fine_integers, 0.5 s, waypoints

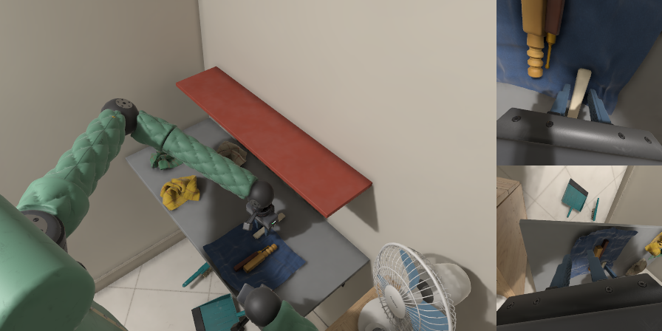R 502 50 108, 23 43 -87, -47 84 29, 30. L 699 280 20, 9 0 -100, -14 99 -1, 34. Base. Camera 208 -330 1164, 39 57 -72, 82 -57 0
50182,5035,10819,-6074,26867,5377,3001,69884,28045,1950,-2133,30430,-26,3408,0,0,0

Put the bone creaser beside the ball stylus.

50166,5051,10810,-6082,26865,5400,3051,69909,28050,1744,-2158,30460,8,2108,-4,5,1
